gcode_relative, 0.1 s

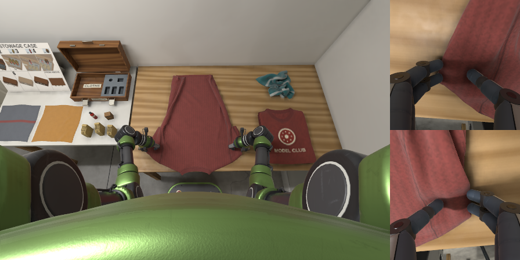R 374 -252 19, 1 -2 -100, 0 -100 2, 35, tips 0 -26 145, 12 26 147, -12 26 147. L 376 259 20, 0 2 -100, 0 -100 -2, 36, tips 0 27 146, 12 -26 147, -12 -26 146. Base. Head 0 68. Camera 89 0 1021, 37 0 -93, 0 -100 0

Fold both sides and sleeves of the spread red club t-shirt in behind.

T1 G91 G1 X0.0 Y1.6 Z-0.6 A0.0 B0.0 C0.0 S24.8
T1 M100 (index) 0.0 -0.9 0.0
T1 M100 (middle) 0.0 -0.9 0.0
T2 G91 G1 X-0.1 Y-2.0 Z-0.6 A0.0 B0.0 C0.0 S24.9
T2 M100 (thumb) 0.0 -0.9 0.0
T2 M100 (index) 0.0 0.9 0.0
